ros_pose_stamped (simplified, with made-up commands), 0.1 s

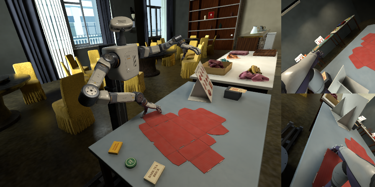R 360 -141 0, 0 2 -100, 50 87 2, 96, tips 15 -32 110, 21 123 113, 4 125 112, -13 123 111, -28 113 96. L 527 288 357, 31 -14 -94, -85 40 -34, 96, tips 15 37 106, 21 -130 107, 3 -130 108, -13 -131 104, -31 -125 83. Base. Camera 829 -958 597, -51 76 -40, 85 52 -8
right_pose: {position: {x: 0.3599, y: -0.1412, z: -0.0005}, orientation: {x: -0.256, y: -0.967, z: -0.008, w: 0.000}}
right_gripper: {position: 0.0960}
right_thumb: {thumb_x: 0.0150, thumb_y: -0.0324, thumb_z: 0.1097}
right_index: {index_x: 0.0214, index_y: 0.1228, index_z: 0.1131}
right_middle: {middle_x: 0.0039, middle_y: 0.1254, middle_z: 0.1123}
right_ring: {ring_x: -0.0133, ring_y: 0.1234, ring_z: 0.1108}
right_little: {little_x: -0.0280, little_y: 0.1129, little_z: 0.0961}
left_pose: {position: {x: 0.5273, y: 0.2885, z: 0.3573}, orientation: {x: -0.531, y: 0.830, z: -0.144, w: 0.093}}
left_gripper: {position: 0.0960}
left_thumb: {thumb_x: 0.0150, thumb_y: 0.0365, thumb_z: 0.1058}
left_index: {index_x: 0.0209, index_y: -0.1298, index_z: 0.1069}
left_middle: {middle_x: 0.0035, middle_y: -0.1301, middle_z: 0.1081}
left_ring: {ring_x: -0.0129, ring_y: -0.1310, ring_z: 0.1041}
left_little: {little_x: -0.0307, little_y: -0.1251, little_z: 0.0831}
base: {forward: 0.0000, left: 0.0000, turn_left: 0.000}

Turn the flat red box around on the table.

right_pose: {position: {x: 0.3637, y: -0.1004, z: -0.0055}, orientation: {x: -0.331, y: -0.943, z: -0.005, w: 0.002}}
right_thumb: {thumb_x: 0.0168, thumb_y: -0.0269, thumb_z: 0.1133}
right_index: {index_x: 0.0203, index_y: 0.1188, index_z: 0.1151}
right_middle: {middle_x: 0.0042, middle_y: 0.1234, middle_z: 0.1139}
right_ring: {ring_x: -0.0123, ring_y: 0.1234, ring_z: 0.1108}
right_little: {little_x: -0.0284, little_y: 0.1142, little_z: 0.0949}
left_pose: {position: {x: 0.5283, y: 0.2884, z: 0.3569}, orientation: {x: -0.531, y: 0.830, z: -0.144, w: 0.093}}
left_thumb: {thumb_x: 0.0152, thumb_y: 0.0359, thumb_z: 0.1063}
left_index: {index_x: 0.0208, index_y: -0.1299, index_z: 0.1065}
left_middle: {middle_x: 0.0036, middle_y: -0.1301, middle_z: 0.1080}
left_ring: {ring_x: -0.0128, ring_y: -0.1305, ring_z: 0.1046}
left_little: {little_x: -0.0303, little_y: -0.1252, little_z: 0.0838}
base: {forward: 0.0000, left: -0.0001, turn_left: 0.000}
